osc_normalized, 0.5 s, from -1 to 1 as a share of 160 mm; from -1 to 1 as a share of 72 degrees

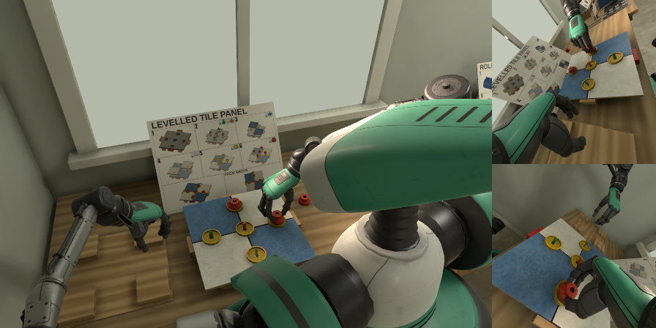R 414 -87 86, 0 1 -100, 21 98 1, 25, tips 15 24 125, 24 63 126, 6 64 125, -10 43 56, -22 42 51. L 475 250 130, 1 0 -100, -36 93 0, 42, tips 15 -18 125, 23 -75 126, 7 -75 125, -10 -40 66, -21 -40 59. Base. Camera -136 375 798, 67 -44 -60, -55 -84 0

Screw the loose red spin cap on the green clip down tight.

[-0.008, -0.002, -0.007, -0.009, -0.005, 0.627, 0.19, 0.001, -0.039, 0.001, -0.003, 0.070, -0.004, -0.001, 0.055, -0.001, 0.000, -0.011, 0.015, 0.001, -0.010, 0.013, 0.000, 0.000, 0.000, 0.000, 0.000, 0.000, 0.12, 0.000, 0.000, 0.000, 0.000, 0.000, 0.000, 0.000, 0.000, 0.000, 0.000, 0.000, 0.000, 0.000, 0.000, 0.000, 0.000, 0.000, 0.000]
